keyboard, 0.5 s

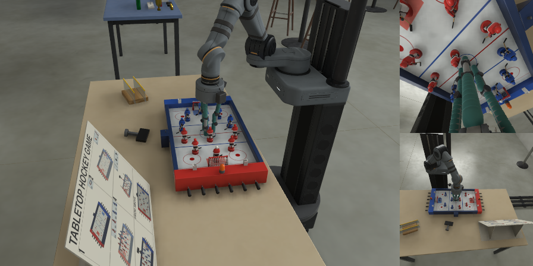R 40 680 1052, -1 100 1, -99 -1 -15, 27. Base. Camera 739, 1 55 83, 100 -1 0

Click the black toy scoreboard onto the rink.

> a15 r52 w1 k1 e4 j1
